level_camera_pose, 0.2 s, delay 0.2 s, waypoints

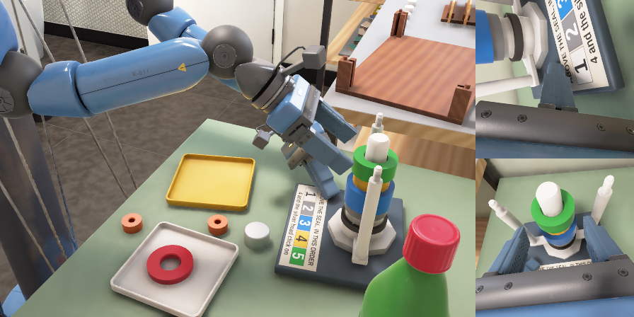R 155 392 576, 77 60 -20, -26 1 -97, 75. L 163 543 658, 43 54 -72, -28 84 47, 0. Base. Camera 1418, -1 58 81, 100 1 0
R539598394577560480474501403075 L541636414543554428472584547000 B500500500

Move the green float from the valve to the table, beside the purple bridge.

R546601392577561480475501403075 L541639414542556429471583548000
